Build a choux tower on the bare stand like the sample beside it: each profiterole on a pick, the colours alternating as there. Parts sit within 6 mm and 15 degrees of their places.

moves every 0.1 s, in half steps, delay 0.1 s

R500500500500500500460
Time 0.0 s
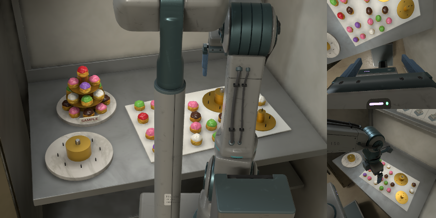C537 R546686535500600500600500501110e542604450

R490512505500500500460
R475530510500500500460
R460550518500500500474
R446564523
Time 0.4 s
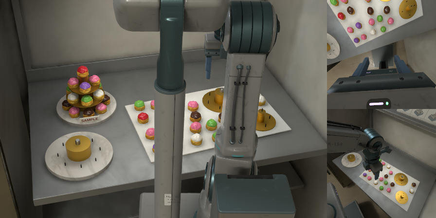C537 R540694538500600500600500501052e542604454

R438572526
R436574526
R438574526
R436574526
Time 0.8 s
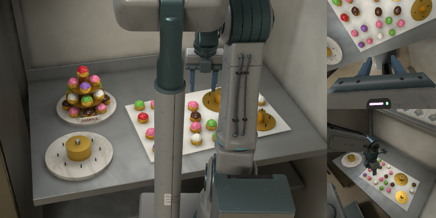C537 R526710544500600500600500501052e542606468

R436574526
R436574526
R438574526
R438574526
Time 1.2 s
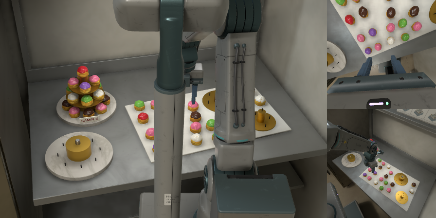C537 R514725549500600499600500501052e539612484

R438574526
R438574526
R438572526
R440570524
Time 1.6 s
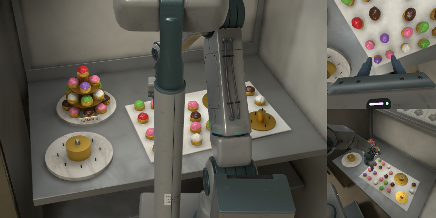C537 R500741555500600499600500501052e531621499

R450560519
R461544516
R479524510
R492510503
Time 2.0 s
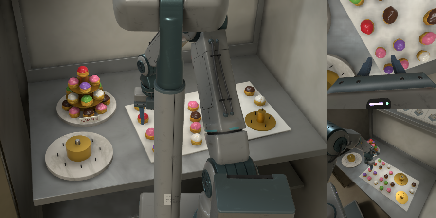C537 R492751558500600500600500501052e525628507

hold
hold
R500502500
R502524500
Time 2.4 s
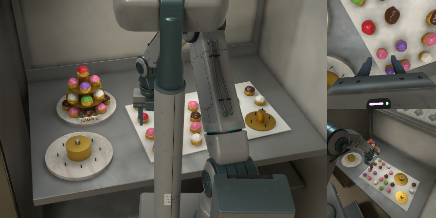C537 R492752558500600500600500501052e525629507

R504546500
R502548500
R500536500
R500524500
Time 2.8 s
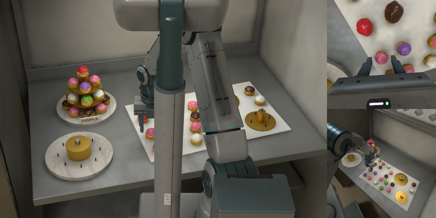C537 R492761558500600500600500501052e523633512

R500516500
R500508502
R500504500
R502502500
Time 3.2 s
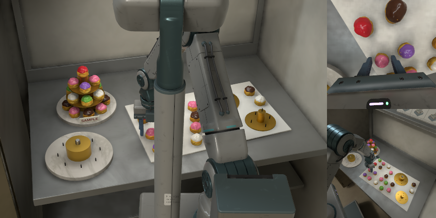C537 R492763558500600500600500501052e522635513

hold
R500500500500500500493
hold
R500500500500500500493
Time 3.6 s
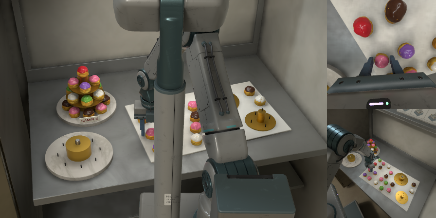C537 R492763558500600500600500501045e522635513

hold
R502498500500500500493
hold
R500500500
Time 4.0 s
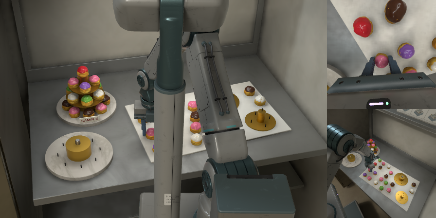C537 R492763558500600500600500501035e522635513

R500500500500500500493
R500500500
hold
hold
R479492486
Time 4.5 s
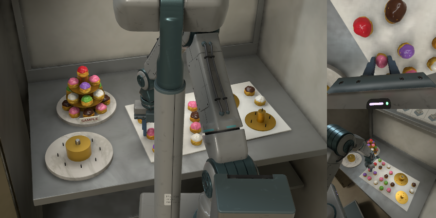C537 R492763558500600500600500501032e522635513

R453482472500502500508
R432472460
R421466455500500500500
R415466452
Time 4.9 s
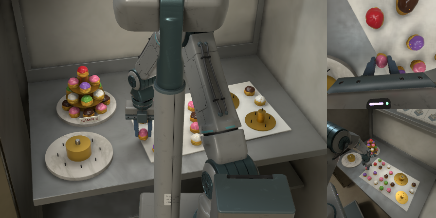C537 R479758551500600500600500500032e515631507

R413466450
R415466450
R415464450
R415464450
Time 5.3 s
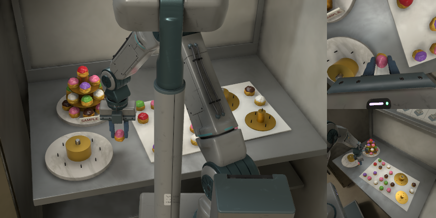C537 R460750540500600500600500500032e507629499

R415466450
R415472450
R413478450e464508481
R413494450
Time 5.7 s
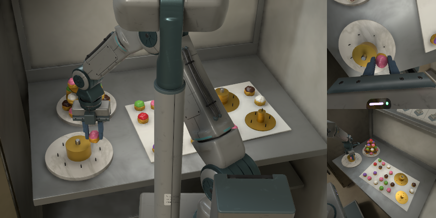C537 R441744529500600500600500500032e498629493

R419506454
R436512462
R455512472
R477506486
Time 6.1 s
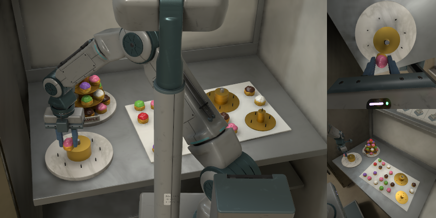C537 R426746521500600500600500500032e490634491

R494502497
hold
hold
R502518496
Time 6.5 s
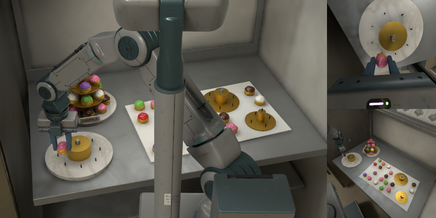C537 R425746520500600500600500500032e489634491

R501538492
R501546494
R502544496
R502536498
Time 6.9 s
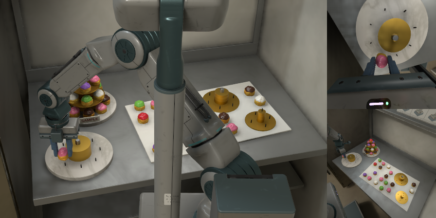C537 R425754519500600500600500500032e486638492

R502528498
R500520500
R500516500
R500510500
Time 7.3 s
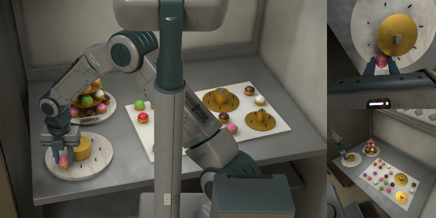C537 R426760519500600500600500500032e484641493

R500506500
hold
hold
hold
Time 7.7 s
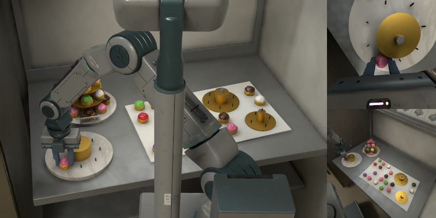C537 R426761519500600500600500500032e484641493

R500500500500500500518
hold
hold
hold
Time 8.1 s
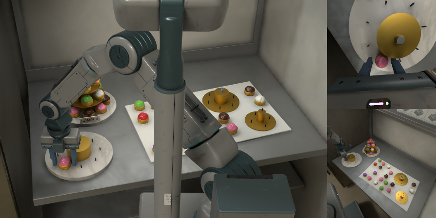C537 R425761519500600500600500500050e483641493

R502484500
R502458500
R506440503500498500500
R515434511500496500503
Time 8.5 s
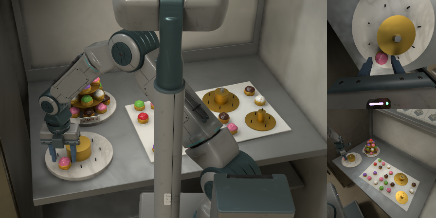C537 R426754519500600500600500501050e487637492

R533442529500494500500
R555456549500492500500
R570472564500492500500
R577486569500490500500
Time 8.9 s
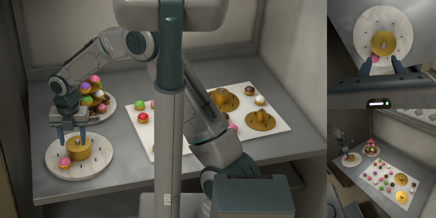C537 R439743531499600500600501507053e497630493

R579496571500490500500
R581504573500490498500
R579510573500488498500
R579512571500488500500
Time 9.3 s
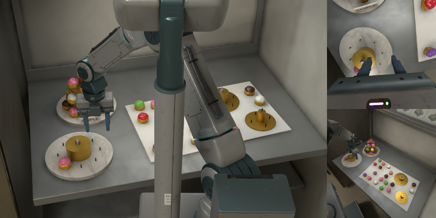C537 R454744544500600500599500515053e507630500

R579512571500490500500
R581512571500490500500
R579514571500488500500e548516540
R579514571500488500500e548518540
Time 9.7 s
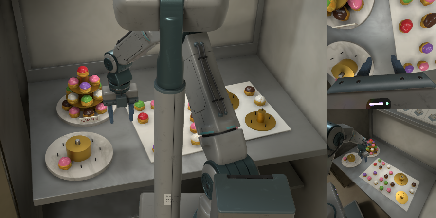C537 R472747560499600500597501523053e517632508

R579512569500490500500e546520536
R579512569502490500500
R577512569502490500500
R577512569500492500500
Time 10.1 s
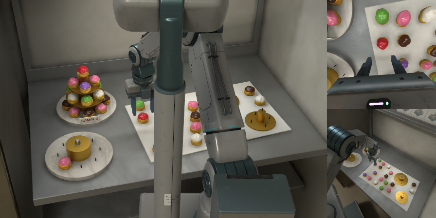C537 R489750575499600500595501531053e527637516

R566510560500494500500
R551508545500494500500
R531504527
R513502511
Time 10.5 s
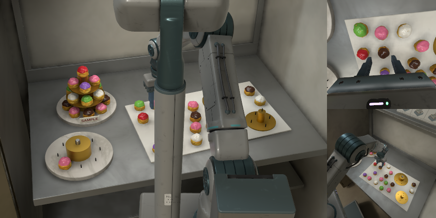C537 R501752585499600499594501535053e533641521

R502500502
hold
hold
R498522500
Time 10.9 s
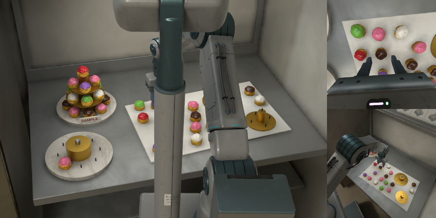C537 R501752585499600500594501535053e533641521

R496544500
R498548500
R500536500
R502526498
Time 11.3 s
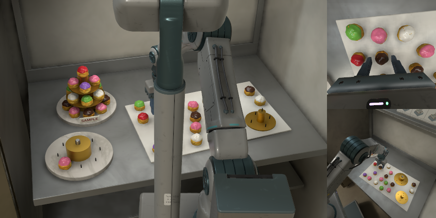C537 R500761585499600500594501535053e532646524

R500516500
R500508500
R502504500
hold
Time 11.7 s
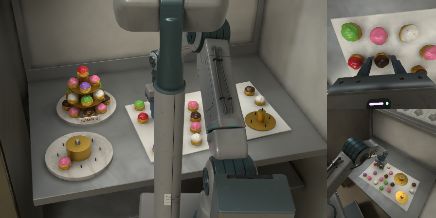C537 R500763585499600500594501535053e531647525

hold
R500500500500500500493
hold
R500500500500500500493
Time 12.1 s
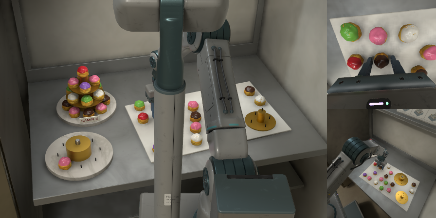C537 R501763585499600500594501535042e531647525

R500500500500500500493
R500500500500500500493
hold
R500500500500500500493
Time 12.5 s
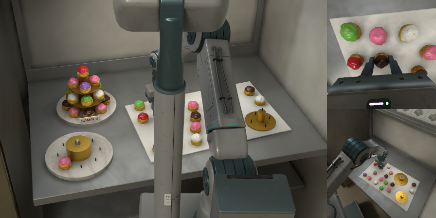C537 R501763585499600500594501535038e531647525

hold
hold
R500498500500500500493
hold
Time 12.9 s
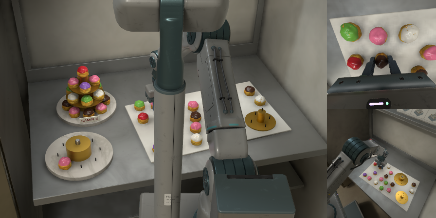C537 R501763585499600500594501535034e531647525

hold
hold
R489480487500496500500
R477460474500494500500
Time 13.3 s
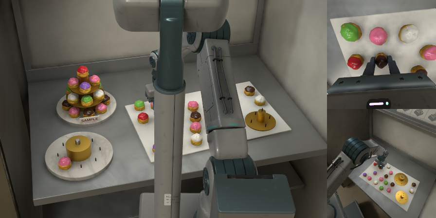C537 R500762584499600500593501536033e531646524

R468448465500494498500
R464452461500492498500
R455466454500490500500
R448482443500490500500
